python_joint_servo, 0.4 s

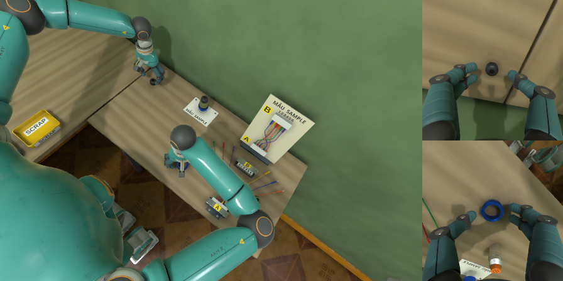R joints 87 47 -63 116 -102 96 132, 409 -70 32, -1 1 -100, -70 72 1, 57, tips 0 -38 145, 12 37 147, -12 37 147. L joints 116 64 -108 76 -69 68 136, 594 295 50, 0 0 -100, -27 96 0, 54, tips 0 36 146, 12 -35 147, -12 -35 147. Torso joints 416. Camera 235 -237 794, 38 18 -91, 65 -75 12
right.servo_j([1.525, 0.814, -1.091, 2.033, -1.772, 1.668, 2.302])
right.gripper.move(0.057)
right.move_thumb(0.000, -0.038, 0.145)
right.move_index(0.012, 0.037, 0.147)
right.move_middle(-0.012, 0.037, 0.147)
left.servo_j([2.028, 1.120, -1.886, 1.333, -1.205, 1.188, 2.374])
left.gripper.move(0.054)
left.move_thumb(0.000, 0.036, 0.146)
left.move_index(0.012, -0.035, 0.147)
left.move_middle(-0.012, -0.035, 0.147)
torso.move(0.416)

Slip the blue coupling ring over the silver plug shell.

right.servo_j([1.504, 0.813, -1.104, 2.023, -1.800, 1.648, 2.288])
right.gripper.move(0.043)
right.move_thumb(0.000, -0.030, 0.145)
right.move_index(0.012, 0.029, 0.147)
right.move_middle(-0.012, 0.029, 0.147)
